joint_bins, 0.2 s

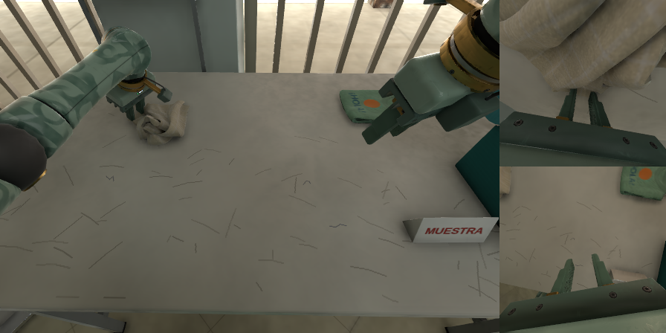R joints 140 55 -100 130 -109 95 24, 463 -189 197, 32 12 -94, 37 -93 1, 34. L joints 89 19 -59 45 72 -108 -66, 742 315 17, 24 34 -91, -86 50 -5, 24. Torso joints 187. Base. Head 0 50. Camera 214 0 414, 64 0 -77, 0 -100 0

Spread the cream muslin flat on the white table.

128 128 128 128 128 128 128 79 129 128 129 128 129 126 128 55 128 128 128 128 128 128
